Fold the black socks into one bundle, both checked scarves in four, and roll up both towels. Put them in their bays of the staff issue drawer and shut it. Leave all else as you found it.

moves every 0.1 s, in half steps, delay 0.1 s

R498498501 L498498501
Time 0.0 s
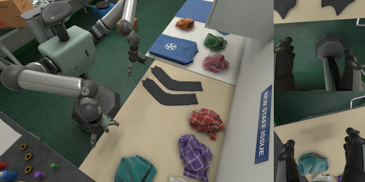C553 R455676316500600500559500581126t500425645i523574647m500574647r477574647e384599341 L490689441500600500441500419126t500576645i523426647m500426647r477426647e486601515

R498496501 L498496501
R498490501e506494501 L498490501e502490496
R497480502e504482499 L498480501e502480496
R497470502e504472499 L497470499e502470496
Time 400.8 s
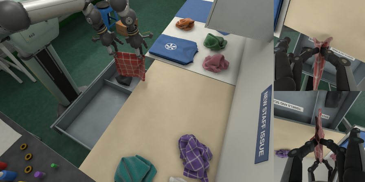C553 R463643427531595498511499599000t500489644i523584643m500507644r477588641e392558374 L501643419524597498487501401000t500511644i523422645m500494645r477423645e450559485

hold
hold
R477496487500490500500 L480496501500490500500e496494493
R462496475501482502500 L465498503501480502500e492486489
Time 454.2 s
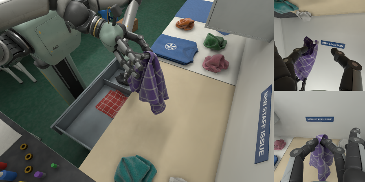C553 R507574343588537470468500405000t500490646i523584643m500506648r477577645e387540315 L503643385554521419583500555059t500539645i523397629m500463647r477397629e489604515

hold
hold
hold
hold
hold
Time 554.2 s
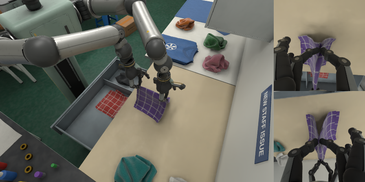C553 R497661379525596488547499588000t500489644i523578645m500507645r477577645e424570344 L532660357514599494453501412000t500511644i523423646m500494644r477423645e494574429

R494466502e489464509 L491466505
R491466505 L491466505
R487466506 L488466504e491474502
R484466505502500499500 L482468506e490470503
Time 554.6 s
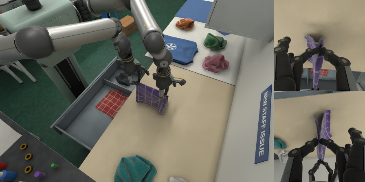C553 R496653380525596487547499588000t500489644i523578645m500507645r477577645e422563345 L531653357515599494452501412000t500511644i523423646m500494644r477423645e493569430

R483466508e485468504 L482466506
R482466509e486462511 L481466508
R482466509e487470506 L480466510
R480468510 L481466512e492474509
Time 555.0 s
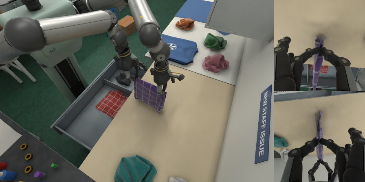C553 R493646381525596488548499588000t500489644i523578645m500507645r477577645e418556346 L528646359514599494452502412000t500511644i523423646m500494644r477423645e492562432

R485474507 L485476507e488474504
R491486502 L491486502
hold
hold
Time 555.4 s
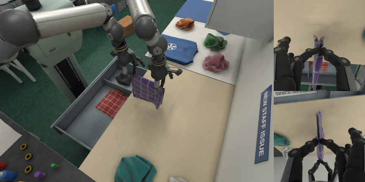C553 R490641383525596488548499588000t500489644i523578645m500507645r477577645e417553346 L525641360515599494452501412000t500511644i523423646m500494644r477423645e491557434

hold
R496498501
hold
hold
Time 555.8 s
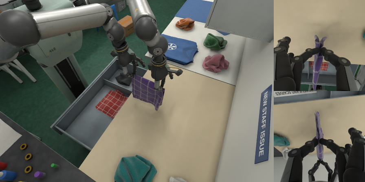C553 R490642383525596488548499588000t500489644i523578645m500507645r477577645e417553346 L526641360514599494452501412000t500511644i523423646m500494644r477423645e491557434

hold
hold
L496498501
B496500502
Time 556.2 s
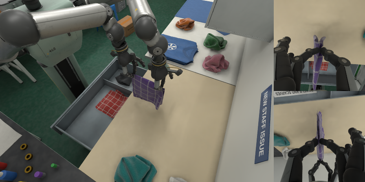C553 R490642383525596488548499588000t500489644i523578645m500507645r477577645e417553346 L526641360514599494452501412000t500511644i523423646m500494644r477423645e491557434

B486499508
B472497516
B458495524
B447493530
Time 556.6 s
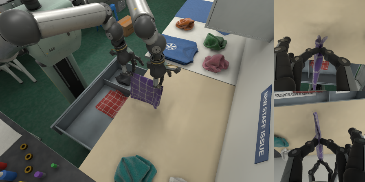C553 R487642388525596489546499589000t500489644i523578645m500507645r477577645e414553350 L523642366514599495455502411000t500511644i523423646m500494644r477423645e486557441

B442493533
B443493533
L501504494500500500500 B447493531
B456494526
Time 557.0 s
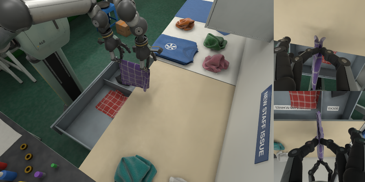C553 R468641413526596491537499593000t500489644i523578645m500507645r477577645e400552367 L506640395515599495463501407000t500511644i523423646m500494644r477423645e464557464

B468496519
Rm500487494 B482498511
hold
hold
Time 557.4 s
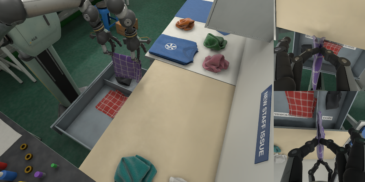C553 R456641427527596492531499595000t500489644i523578645m500507645r477577645e392553377 L495641411516599496469501405000t500511644i523423646m500494644r477423645e449558477

hold
hold
hold
hold
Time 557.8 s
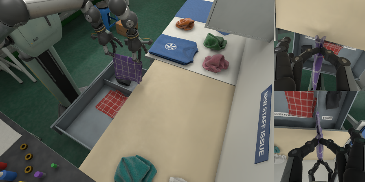C553 R458642426526596493531499595000t500489644i523578645m500507645r477577645e392553376 L497642410515599496469501405000t500511644i523423646m500494644r477423645e449557477

hold
hold
hold
hold
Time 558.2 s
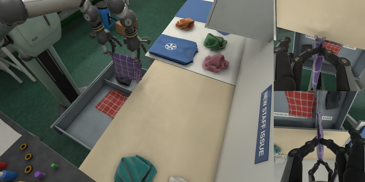C553 R457642426527596492531499595000t500489644i523578645m500507645r477577645e392553376 L496641410515599496469501405000t500511644i523423646m500494644r477423645e449557477

E500502
E500514
E500532
E500543
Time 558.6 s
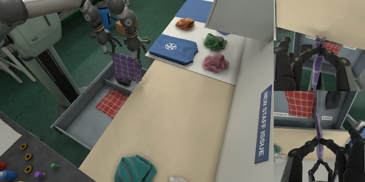C553 R457642426527596492531499595000t500489644i523578645m500507645r477577645e392553376 L496641410515599496469501405000t500511644i523423646m500494644r477423645e449557477

E500535
hold
hold
hold
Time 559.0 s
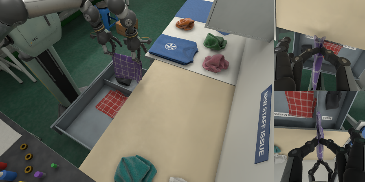C553 R457642426527596492531499595000t500489644i523578645m500507645r477577645e392553376 L496641410515599496469501405000t500511644i523423646m500494644r477423645e449557477

hold
hold
hold
hold
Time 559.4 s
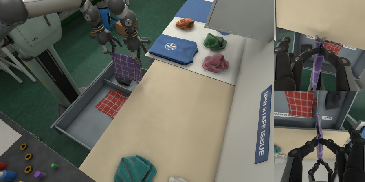C553 R457642426527596492531499595000t500489644i523578645m500507645r477577645e392553376 L496641410515599496469501405000t500511644i523423646m500494644r477423645e449557477

R480496488500488500500 L484498504500488500500
R462496475501478502500 L472500508501478502500
R453496471502474504500 L465500507504474503500e495494496
R455496470502474504500 L464500505504474503500e492488493
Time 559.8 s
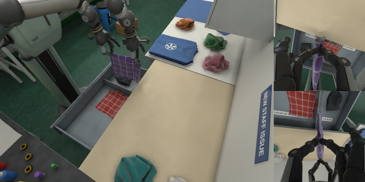C553 R454642424526596495523499597000t500489644i523578645m500507645r477577645e390552371 L494641411515599498477501403000t500511644i523423646m500494644r477423645e449557478

R457496471503474501500 L465500507503474501500e494490497
R460498471503474501500 L465500512501474502500e494490497
R463498472502474504500 L464500512502474504500t500491496e491488496
R462498470502472504500 L463502511504474503500e494494494
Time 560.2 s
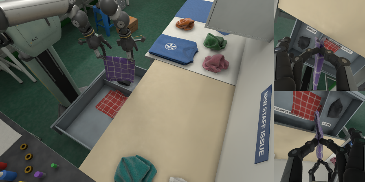C553 R445641418525597502504497600000t500489644i523578645m500507645r477577645e384551359 L487642413513599502496503400000t500510644i523423646m500494644r477423645e447554478

R462498470502474504500 L462502509504474503500e494492492
R463500472502474504500 L462502509504474503500m500512495e492488493
R464502471502474504500 L460502510504474503500e493490495
R467504472503474501500 L460504510503474501500e493492495
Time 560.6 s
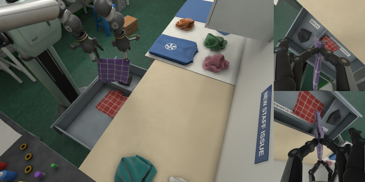C553 R437641412522597508484495599000t500489644i523578645m500507645r477577645e377551348 L479643415510599507516505401000t500510644i523423646m500494644r477423645e446551478

R467504472503474501500 L458506511503474501500t500491496e493490495
R467504472504474503500 L458506511504474503500e495494496
R468506474504474503500 L457506509504474503500t500490496m500514494r500499500e500502496
R470510473502476504500 L457506509504474503500t500491496m500512494e496498493
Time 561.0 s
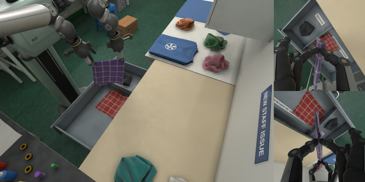C553 R430642405518597515464492593000t500489644i523578645m500507645r477577645e370552339 L470644418507599511535508407000t500510644i523423646m500494645r477423645e444549478

R473508474503476501500 L457508509504474503500e494494492
R472510476503474501500 L455508510504474503500t500491496m500512494e496498493
R471512475504474503500 L453510509505474502500
R474514476504474503500 L455512508504476500500
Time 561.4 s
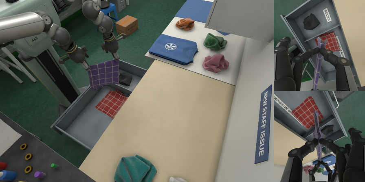C553 R424644400514597521447489584000t500489644i523578645m500507645r477577645e363555332 L461646420503599515553511416000t500509644i523423646m500495645r477422645e444548478

R474516477504474503500 L455514508503476501500e500502491
R474518477503474501500 L452514507504474503500e494496489
R474518477503474501500 L450514508505474502500t500490496i500500499m500514493e498502488
R477520478505474502500 L451518506505474502500t500502502i500475483m500497503r500475484e505512488
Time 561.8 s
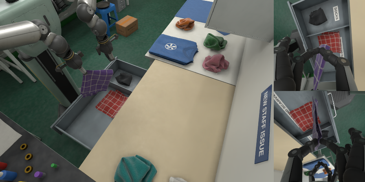C553 R418648394508596526432486572000t500489644i523578645m500507645r477577645e358558326 L451649421499598518568514428000t500508643i523423646m500496644r477422645e443548477

R480524479505476502500 L451520506505474502500t500499501m500500502
R478526480503476501500 L451522506505474502500t500497501i500479486
R478528480503474501500 L450522504504474500500t500492497i500494496m500512495r500495496
R480528483504476500500e494512494 L453522505504476500500t500483491i500503503m500525485r500502502
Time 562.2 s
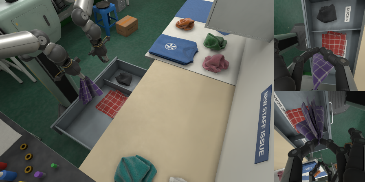C553 R414653389502595531420483557000t500489644i523578645m500507645r477577645e355562322 L440654422494597522581517444000t500509645i523400631m500494647r477399631e445551475

R488516490503486501500 L470514502503486501500t500488494i500506505m500519490r500508506
Lt500496498i500506505m500507497r500508506
R499498503 Lt500499499i500506505m500503499r500506505
Li500507505r500507504
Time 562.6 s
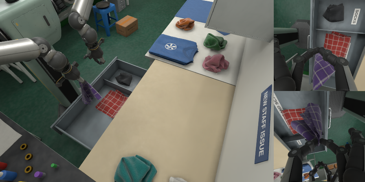C553 R411657387498594533414481547000t500489644i523578645m500507645r477577645e354563321 L434657422492597523587518453000t500507644i523403634m500495646r477405636e446554473

Li500504503r500504503
Li500500499r500501500
Lt500498499i500499499r500501500
Li500500499r500500499
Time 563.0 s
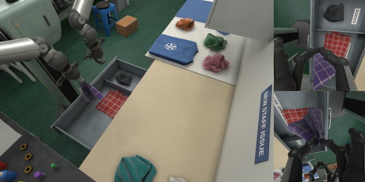C553 R411657387498595533414482547000t500489644i523578645m500507645r477577645e354563322 L434657422492597523586519453000t500509645i523409638m500494647r477410639e446554473

Li500502501
hold
Lr500499500
hold
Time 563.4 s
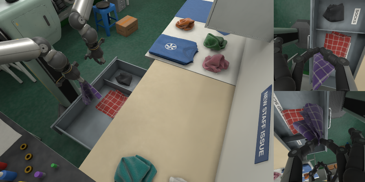C553 R411657387498595533414482547000t500489644i523578645m500507645r477577645e354563322 L434657422492597523586519453000t500509645i523409638m500495647r477410638e446554473

Lm500503498
hold
hold
hold
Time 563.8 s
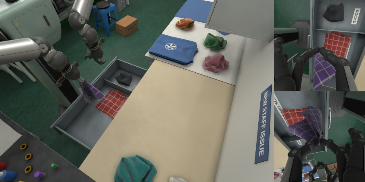C553 R411657387498595533414482547000t500489644i523578645m500507645r477577645e354563322 L434657422492597523586519453000t500509645i523410638m500494646r477409638e446554473

hold
Li500499500
hold
hold
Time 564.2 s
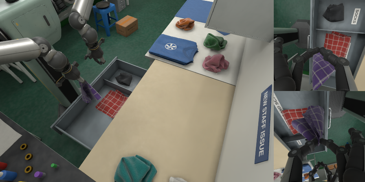C553 R411657387498595533414482547000t500489644i523578645m500507645r477577645e354563322 L434657422492597523586519453000t500509645i523409638m500494646r477410638e446554473

Li500501500
hold
hold
hold
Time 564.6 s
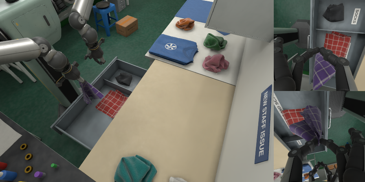C553 R411657387498595533414482547000t500489644i523578645m500507645r477577645e354563322 L434657422492597523586519453000t500509645i523410638m500494646r477410638e446554473

hold
hold
hold
hold
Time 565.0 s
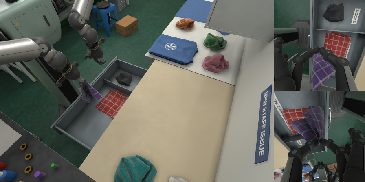C553 R411657387498595533414482547000t500489644i523578645m500507645r477577645e354563322 L434657422492597523586519453000t500509645i523410638m500494646r477410638e446554473

hold
hold
hold
hold
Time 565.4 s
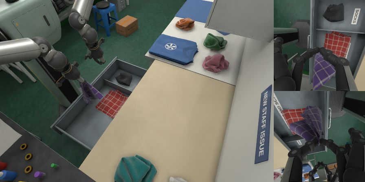C553 R411657387498595533414482547000t500489644i523578645m500507645r477577645e354563322 L434657422492597523586519453000t500509645i523410638m500494646r477410638e446554473

hold
hold
hold
hold
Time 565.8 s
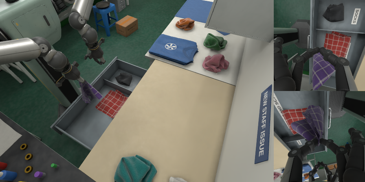C553 R411657387498595533414482547000t500489644i523578645m500507645r477577645e354563322 L434657422492597523586519453000t500509645i523410638m500494646r477410638e446554473

hold
hold
hold
hold
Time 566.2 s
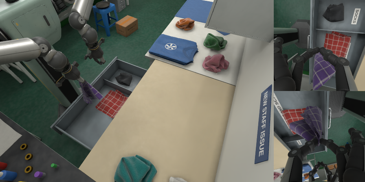C553 R411657387498595533414482547000t500489644i523578645m500507645r477577645e354563322 L434657422492597523586519453000t500509645i523410638m500494646r477410638e446554473

hold
hold
hold
hold
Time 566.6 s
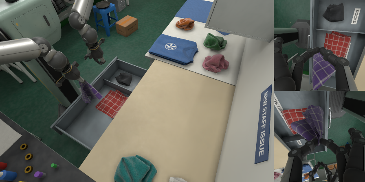C553 R411657387498595533414482547000t500489644i523578645m500507645r477577645e354563322 L434657422492597523586519453000t500509645i523410638m500494646r477410638e446554473

hold
hold
hold
hold
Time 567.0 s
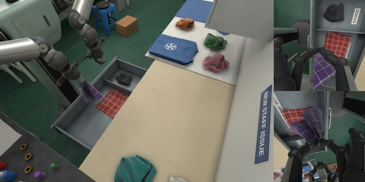C553 R411657387498595533414482547000t500489644i523578645m500507645r477577645e354563322 L434657422492597523586519453000t500509645i523410638m500494646r477410638e446554473

hold
hold
hold
hold
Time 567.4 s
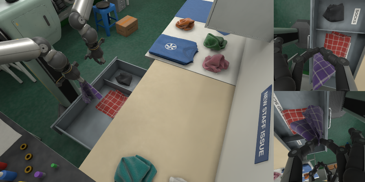C553 R411657387498595533414482547000t500489644i523578645m500507645r477577645e354563322 L434657422492597523586519453000t500509645i523410638m500494646r477410638e446554473

hold
hold
hold
hold
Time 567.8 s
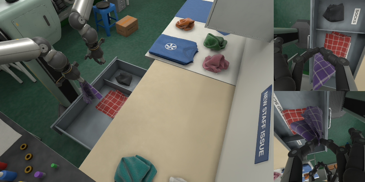C553 R411657387498595533414482547000t500489644i523578645m500507645r477577645e354563322 L434657422492597523586519453000t500509645i523410638m500494646r477410638e446554473

hold
hold
hold
hold
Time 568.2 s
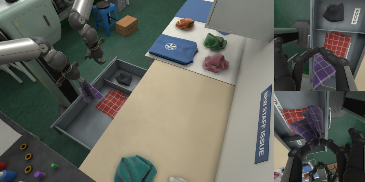C553 R411657387498595533414482547000t500489644i523578645m500507645r477577645e354563322 L434657422492597523586519453000t500509645i523410638m500494646r477410638e446554473

hold
hold
hold
hold
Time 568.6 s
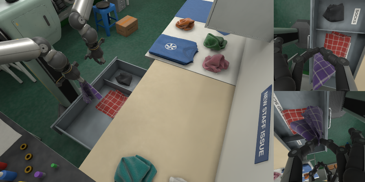C553 R411657387498595533414482547000t500489644i523578645m500507645r477577645e354563322 L434657422492597523586519453000t500509645i523410638m500494646r477410638e446554473

R503492501499486498500 L501496515492498502500t500499499i500499500m500503499
R506486499497474499500 L506494528484496504500t500506500i500496498m500495500r500496497
R510484502496470500500 L510494536481494503500t500518500i500492495m500482501r500491493
R511484503495468498500 L512494535481494503500t500523500i500490492m500474501r500489491
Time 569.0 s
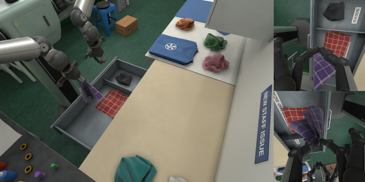C553 R412656386495595532410482539000t500489644i523578645m500507645r477577645e355561323 L434657425490598518587517453000t500510644i523408637m500494646r477409638e448554481

R509484500496468497500 L510494531482496505500t500520500
R507484496497470499500 L508494528482496505500r500495496
R508486498497470499500 L508496523482496505500t500506500i500496496m500496499
R508486498496470497500 L508496523482496505500t500502500i500497498
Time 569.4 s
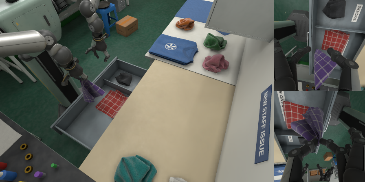C553 R414653386489596527403484517000t500489644i523578645m500507645r477577645e360557328 L437656431487599503588514455044t500531645i523401632m500469647r477399630e451557499

R508484498496470497500e519474531 L508496523482494505500
R508484498495470498500 L504496520481494503500i500496497
R508484498495470498500 L503498519481496503500t500499500i500498498m500501500
R506486499497470499500 L504498516482496505500
